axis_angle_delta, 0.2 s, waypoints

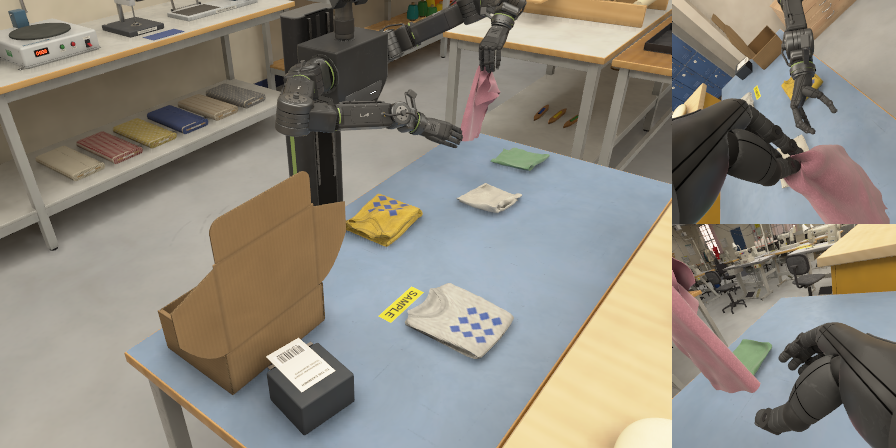R 475 -43 149, -11 81 -58, 99 14 0, 55, tips 13 6 104, 18 73 105, 3 73 105, -10 73 102, -24 76 92. L 507 92 312, 0 0 -100, -4 100 0, 0, tips 13 -33 104, 22 -40 105, 2 -39 106, -10 -38 102, -23 -40 92. Base. Camera 1277 -1457 882, -56 63 -55, 76 65 -4

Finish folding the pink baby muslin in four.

right position: 0.4 1.9 -0.6; rotation: 0.09 0.02 -1.00 2.8; thumb: 0.0 0.1 0.0; index: 0.0 -0.1 0.0; middle: 0.0 0.0 0.0; ring: 0.0 0.0 0.0; little: 0.0 0.0 0.0
left thumb: 0.2 -2.0 -0.9; index: -0.6 1.0 -0.4; middle: 0.2 0.7 -0.4; ring: 0.0 0.0 0.0; little: 0.0 0.0 0.0
base: 0.0 0.0 0.0
